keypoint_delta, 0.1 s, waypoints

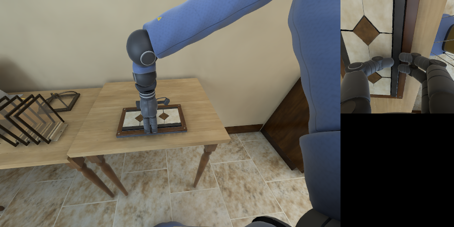R -89 458 403, -1 100 0, 11 0 -99, 10, tips 0 -20 160, 15 13 161, -15 13 161. Base. Head -6 43. Camera 485, 0 68 73, 100 0 0

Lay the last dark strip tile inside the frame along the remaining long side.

R499495500501499505502499496t500497499i500502500m500502500 E501500
